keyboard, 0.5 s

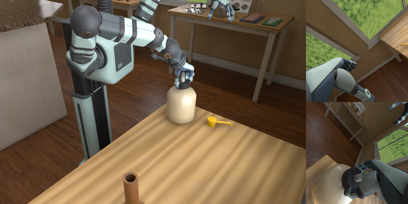R 123 473 889, 1 100 0, 75 0 66, 51, tips 11 7 105, 20 71 105, 5 71 105, -8 35 48. L 305 275 1141, 0 100 0, -90 0 43, 81, tips 13 10 103, 18 -89 104, 3 -89 105, -11 -90 102. Base. Camera 641, 0 54 84, 100 0 0

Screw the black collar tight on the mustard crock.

R> a1 f3 e52 x14 thumb 1 0 0 ring 0 1 -1
